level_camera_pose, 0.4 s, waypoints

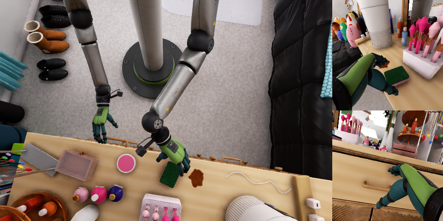R -272 1020 67, 28 62 -73, -31 -67 -68, 96, tips 15 -12 123, 21 106 124, 3 107 125, -12 107 121, -28 104 102. L 20 823 -73, -11 86 -50, -88 15 46, 91, tips 15 6 125, 21 -100 126, 4 -100 125, -12 -100 122, -28 -100 105. Camera 1132, 0 98 18, 100 0 0
R432755267528562427469433432096t500500500i500500500m500500500r500500500l500500500 L505706232489586450412515546091t500500500i500500500m500500500r500500500l500500500

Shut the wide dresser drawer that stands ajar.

R432755264528562427469434432096m501499501r499503499 L505706232488586450412515546091t500499499m500501500
